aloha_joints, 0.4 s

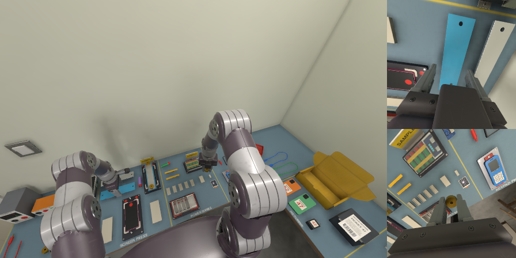R joints 9 13 50 93 0 24 -165, 392 -239 166, -1 0 -100, -40 -92 0, 26. L joints 11 67 9 77 0 26 78, 514 275 39, 0 0 -100, 100 -2 0, 73. Torso joints 824. Base. Camera 21 -27 884, 68 -24 -69, -33 -94 0
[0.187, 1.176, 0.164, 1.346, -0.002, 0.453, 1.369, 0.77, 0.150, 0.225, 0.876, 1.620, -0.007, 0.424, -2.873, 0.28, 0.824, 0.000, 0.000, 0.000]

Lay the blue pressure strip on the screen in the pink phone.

[0.187, 1.215, 0.163, 1.313, -0.003, 0.449, 1.370, 0.65, 0.150, 0.225, 0.876, 1.620, -0.007, 0.425, -2.872, 0.22, 0.824, 0.000, 0.000, 0.000]
